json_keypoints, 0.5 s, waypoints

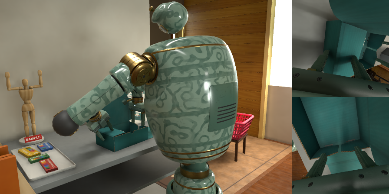R 470 -52 807, 0 1 -100, 100 10 0, 75. L 441 175 798, 13 -54 -83, 4 -84 55, 60. Base. Camera -623 766 1209, 77 -62 -18, -63 -78 -2
{"right": {"points": [470.3, -53.1, 927.0, 422.7, -57.0, 807.1, 517.4, -47.5, 807.0]}, "left": {"points": [424.8, 239.5, 897.8, 442.5, 141.5, 819.7, 439.5, 208.6, 776.0]}, "base": [0.0, 0.0, 0.000]}

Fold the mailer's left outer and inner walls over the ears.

{"right": {"points": [468.2, -53.7, 919.5, 420.2, -57.9, 799.7, 515.4, -48.5, 799.4]}, "left": {"points": [431.1, 174.5, 886.1, 446.3, 133.7, 768.9, 439.2, 203.4, 764.7]}, "base": [0.0, 0.2, 0.000]}
